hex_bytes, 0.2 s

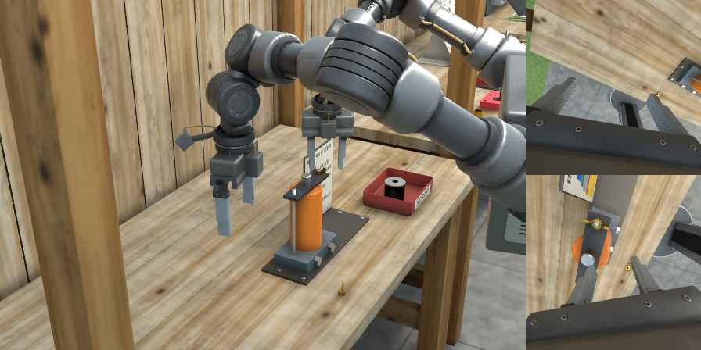R 129 652 1420, 0 100 0, 100 0 -1, 54. L -56 574 1054, 0 100 0, 31 0 95, 110. Base. Camera 905, -1 43 90, 100 2 0

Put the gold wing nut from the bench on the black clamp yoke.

5AD85A91E800805504835800800800800800800000800800800
